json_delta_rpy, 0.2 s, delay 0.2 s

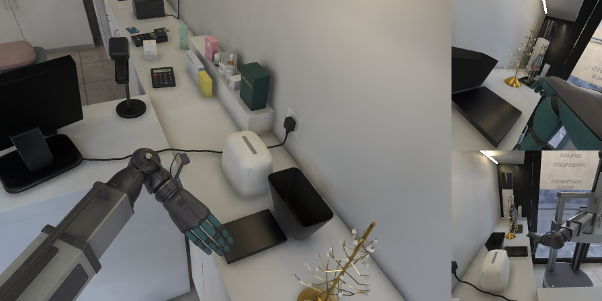R 306 -537 70, -28 -42 -86, -90 -20 40, 93, tips 14 -24 115, 21 117 111, 4 118 115, -13 119 111, -29 114 88. Camera -75 -385 727, 66 -30 -69, -39 -92 3

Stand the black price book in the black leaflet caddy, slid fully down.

{"arm": {"position": {"x": -2.8, "y": -9.4, "z": -2.7}, "rotation": {"roll": 3.6, "pitch": -5.2, "yaw": -4.0}}}
